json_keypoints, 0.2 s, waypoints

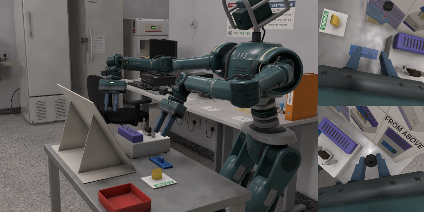R 641 -87 159, 16 40 -90, 93 -37 1, 26. L 489 162 121, 50 14 -86, 27 -96 1, 44. Base. Camera 820 1393 503, -25 -94 -22, -97 25 1
{"right": {"points": [621.0, -134.5, 267.2, 619.1, -78.1, 158.9, 662.1, -95.2, 159.1]}, "left": {"points": [429.4, 145.3, 224.0, 497.7, 130.9, 121.3, 480.1, 192.3, 120.9]}, "base": [0.0, 0.0, 0.000]}

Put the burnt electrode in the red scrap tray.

{"right": {"points": [621.0, -134.8, 267.4, 622.8, -79.8, 159.1, 658.5, -94.0, 159.3]}, "left": {"points": [432.0, 111.5, 258.1, 499.4, 100.0, 155.3, 483.5, 155.7, 155.0]}}
